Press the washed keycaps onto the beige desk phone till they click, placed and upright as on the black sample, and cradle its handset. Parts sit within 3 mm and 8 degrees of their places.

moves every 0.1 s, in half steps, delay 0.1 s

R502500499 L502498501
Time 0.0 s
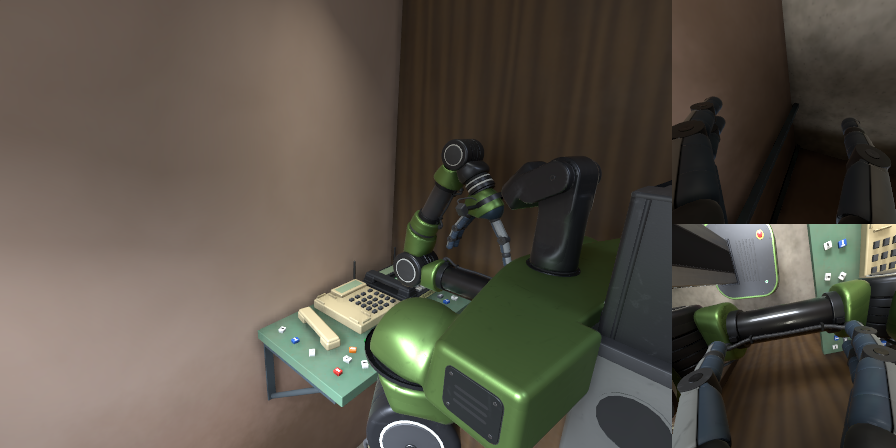C518 R587580446500600500442500582126t500425646i512574647m488574647e560605481 L401739366453588508549533419126t500575645i512426647m488426647e502689354

hold
hold
hold
hold
L501498498
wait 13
R502496499 L502496501
R502490499e502494501 L502488501e500492500
R502480499e502484501 L502480501e500482500
R504470501e502474501 L500468500e498468499
R504460501e502464501 L500458500e498458499
R504450501e502452501 L500448500e498450501
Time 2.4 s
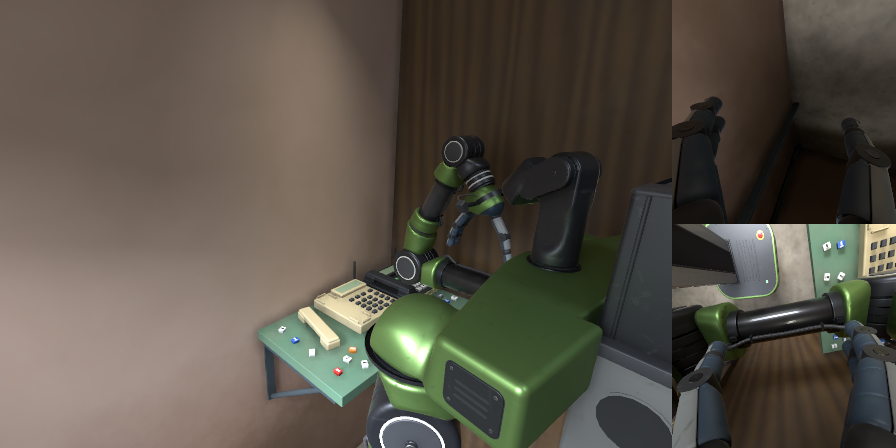C518 R587577446500600500442500582126t500425646i512574647m488574647e560602481 L401736366453588508549533419126t500575645i512426647m488426647e502686354

R502440499e500442500 L502438499e500446500
R502434499e500436500 L502432499e500444500
R502434499e500436500 L502432499e498444499
R502438499e500442500 L500436500e498444501
R502446499e500448500 L500444500e498444501
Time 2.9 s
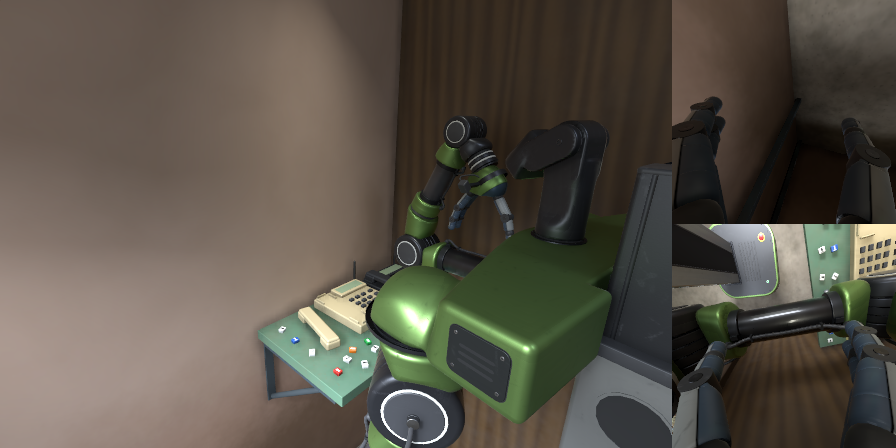C518 R587565446500600500442500582126t500425646i512574647m488574647e560591481 L401724366453588508549533419126t500575645i512426647m488426647e502676354

R502446499e500448500 L500444500e499444502
R502446499e502448501 L502444501e500444500
R504442499e502444501 L502440499e500444500
R504444499e502446501 L502442499e500444500
R504446499e502448501 L502444499e500444500
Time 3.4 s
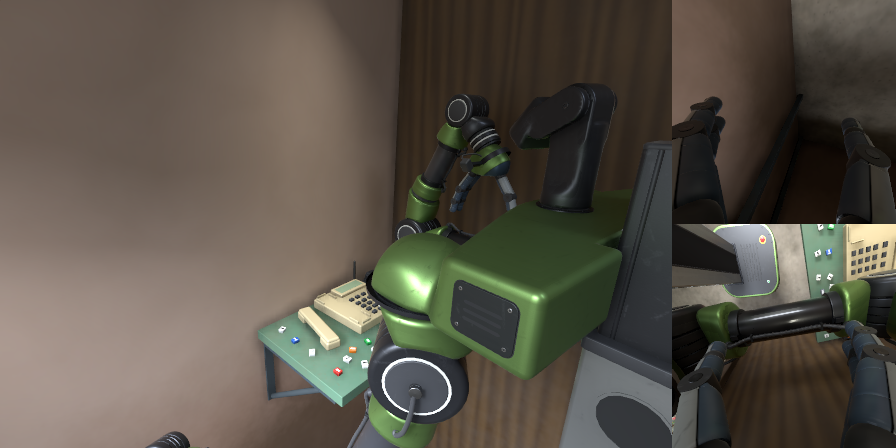C518 R587555446500600500442500582126t500425646i512574647m488574647e560579481 L401714366453588508549533419126t500575645i512426647m488426647e502665354

R502444499e500448500 L502444501e499444502
R502444499e500448500 L502444501e498444501
R502442499e500446500 L500442500e498444501
R502444499e500448500 L500442500e498444501
R502446501e502450501 L500444500e498444499
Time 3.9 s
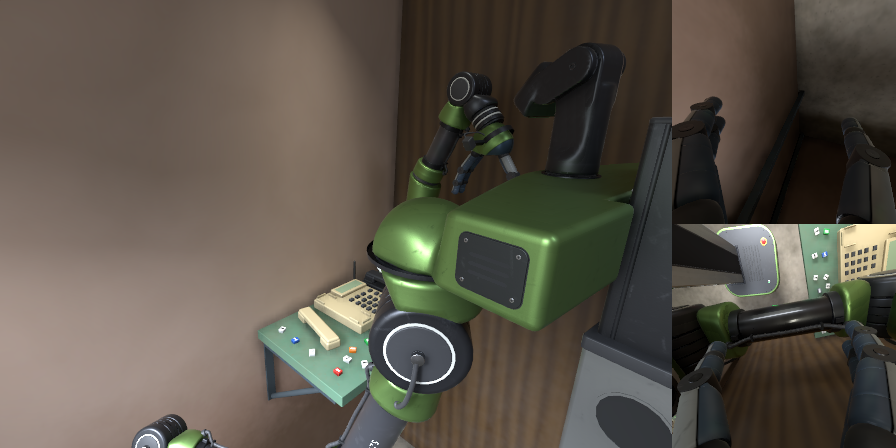C518 R587543446500600500442500582126t500425646i512574647m488574647e560568481 L401702366453588508549533419126t500575645i512426647m488426647e502653354

R502446501e502448501 L502442499e500444500
R504444499e502446501 L502442499e500444500
R504446499e502448501 L502444499e500444500
R504446499e502448501 L502444501e499444502
R502444499e500446500 L502442501e498444501
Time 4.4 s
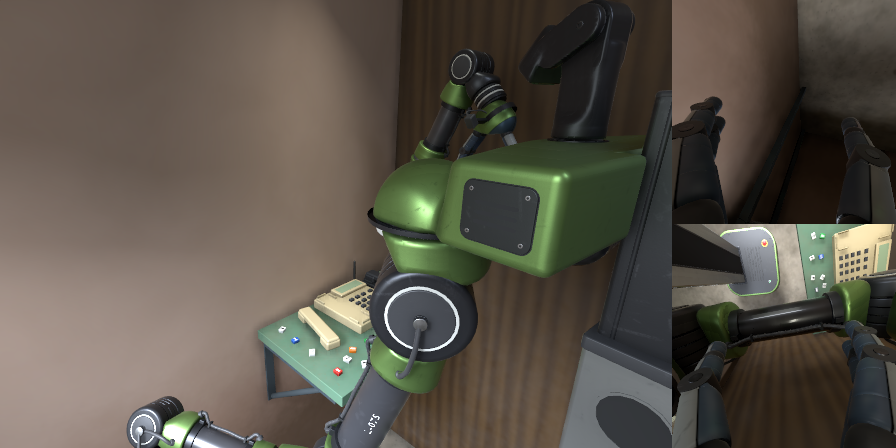C518 R587531446500600500442500582126t500425646i512574647m488574647e560557481 L401691366453588508549533419126t500575645i512426647m488426647e502642354

R502444499e500446500 L502442501e498444501
R502444499e500446500 L501442498e498444501
R502446499e500448500 L501444498e498444499
R504446499e502448501 L502444499e500444500
R504444499e502446501 L502442501e499444502
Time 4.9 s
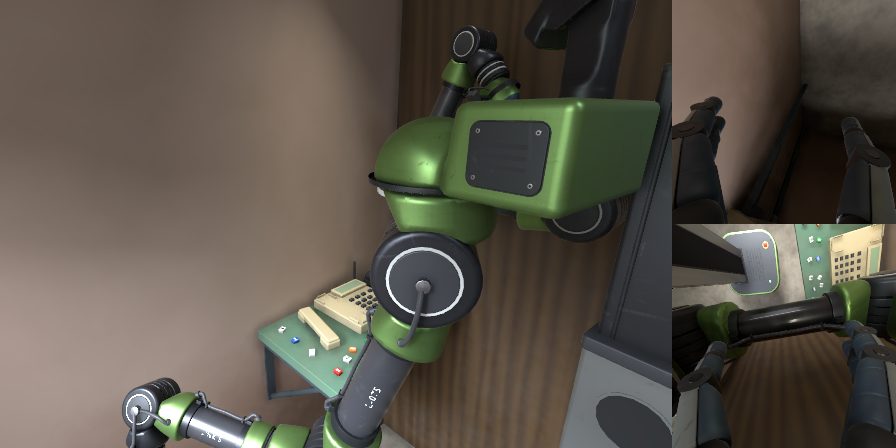C518 R587520446500600500442500582126t500425646i512574647m488574647e560546481 L401680366453588508549533419126t500575645i512426647m488426647e502631354

R504446499e502448501 L502444501e499444502
R502450499e500454500 L502450501e499444502
R502460499e500464500 L502460501e500448500
R502472499 L502470499e500462500
R504484499 L502482499e500478500
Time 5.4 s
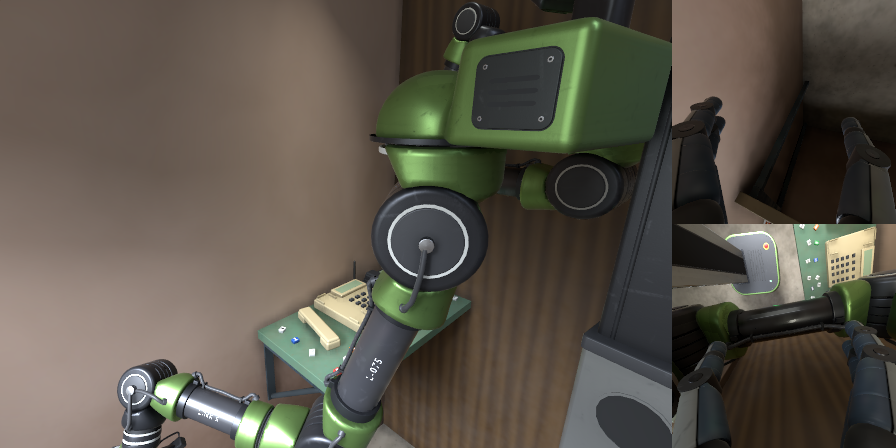C518 R587510446500600500442500582126t500425646i512574647m488574647e560536481 L401669366453588508549533419126t500575645i512426647m488426647e502620354

hold
hold
hold
hold
R502494499 L502494501
R502488499e500492500 L502486501e498488501
